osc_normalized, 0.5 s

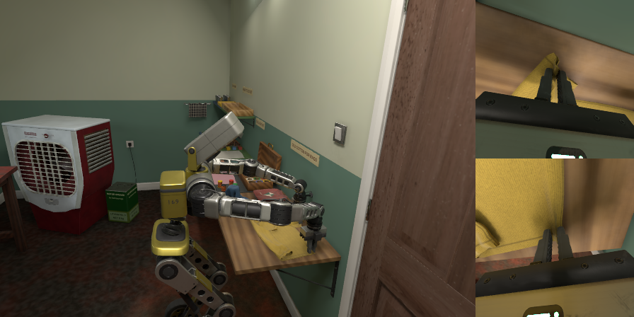R 546 -196 764, 1 0 -100, 99 14 1, 11. L 596 62 765, 9 0 -100, 9 -100 0, 11. Base. Camera -30 -1246 1570, 19 93 -31, 98 -19 3

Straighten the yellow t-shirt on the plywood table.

[-0.028, -0.003, -0.003, 0.002, 0.002, 0.000, 0.92, -0.002, 0.008, 0.000, 0.009, -0.002, 0.000, 0.93, 0.000, 0.000, 0.000]
